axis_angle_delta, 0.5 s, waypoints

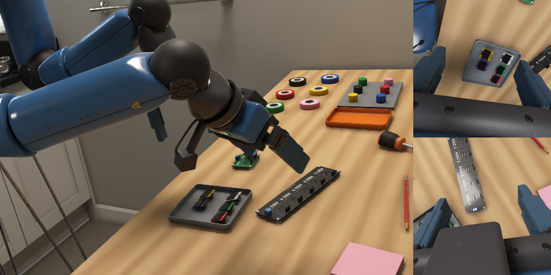R 602 41 133, 36 53 -77, 83 -55 0, 94. L 413 159 126, 15 -3 -99, 99 4 15, 94. Camera 734 -580 433, -33 86 -38, 94 30 -14

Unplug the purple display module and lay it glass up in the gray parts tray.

done
